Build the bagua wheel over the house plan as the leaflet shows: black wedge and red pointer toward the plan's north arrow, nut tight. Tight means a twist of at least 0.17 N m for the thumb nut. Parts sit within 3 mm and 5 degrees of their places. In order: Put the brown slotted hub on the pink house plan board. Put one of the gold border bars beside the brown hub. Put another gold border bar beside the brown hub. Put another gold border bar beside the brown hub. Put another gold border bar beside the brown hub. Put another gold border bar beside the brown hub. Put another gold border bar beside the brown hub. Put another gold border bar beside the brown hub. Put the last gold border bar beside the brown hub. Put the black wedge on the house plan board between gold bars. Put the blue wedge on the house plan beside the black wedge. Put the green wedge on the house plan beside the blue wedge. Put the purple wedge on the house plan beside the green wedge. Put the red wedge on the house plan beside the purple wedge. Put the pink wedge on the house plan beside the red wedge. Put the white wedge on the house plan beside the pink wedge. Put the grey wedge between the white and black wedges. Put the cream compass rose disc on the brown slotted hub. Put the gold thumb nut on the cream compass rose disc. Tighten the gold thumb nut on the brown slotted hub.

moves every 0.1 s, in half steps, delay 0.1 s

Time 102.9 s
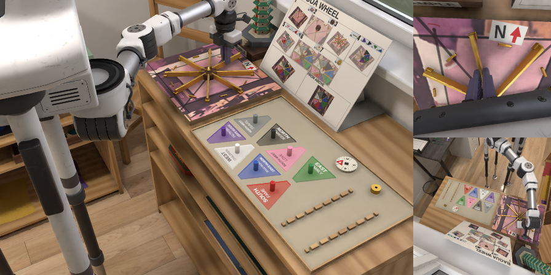C540 R505726618501600501569500427005e442668551

R502510501
R502510501
hold
hold
R502488501
R503470502
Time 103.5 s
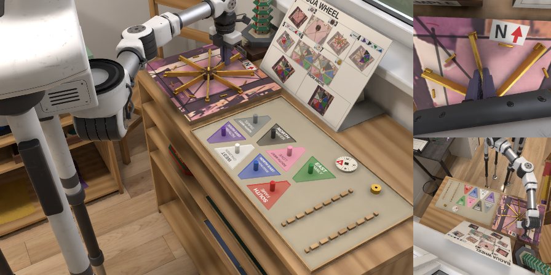C540 R504727618501600501569500427005e442668551

R508460506
R510466510
R508482509
hold
hold
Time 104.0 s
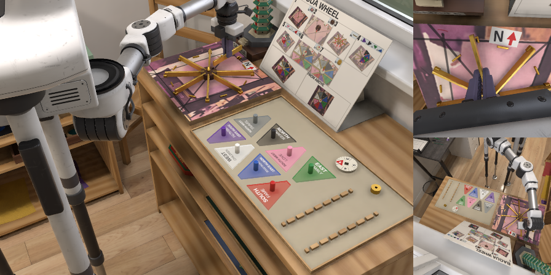C540 R506720620501600501569500427005e446664550

hold
hold
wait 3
R499502502494500508500
R497502500487498513500
R501500498490500510500
